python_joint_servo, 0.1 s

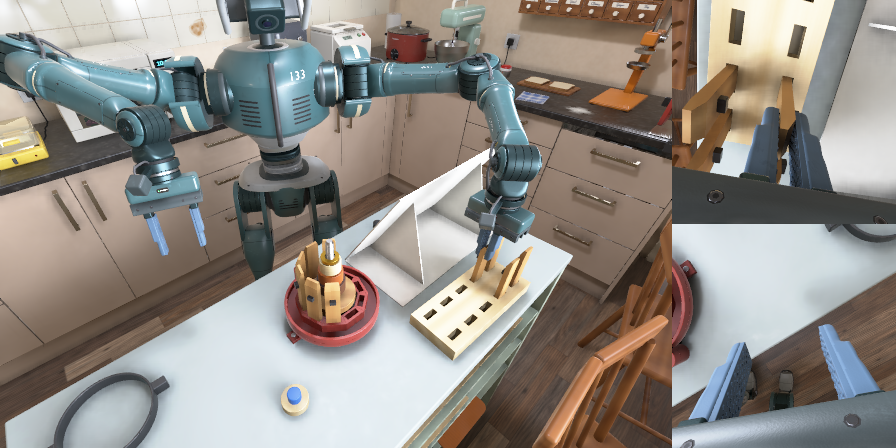R joints 128 46 -125 111 -81 64 49, 484 -198 203, 30 6 -95, 18 -98 0, 55. L joints 107 53 -119 74 -75 78 -45, 531 395 114, 0 0 -100, -88 -47 1, 9. Torso joints 458. Base. Camera 996 3 617, -77 13 -63, 18 98 -2
right.servo_j([2.237, 0.795, -2.180, 1.938, -1.416, 1.113, 0.853])
right.gripper.move(0.055)
left.servo_j([1.863, 0.921, -2.083, 1.296, -1.316, 1.360, -0.784])
left.gripper.move(0.009)
torso.move(0.458)
base.move(0.000, 0.000, 0.000)

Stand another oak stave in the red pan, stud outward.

left.servo_j([1.873, 0.924, -2.081, 1.301, -1.318, 1.369, -0.781])
left.gripper.move(0.000)
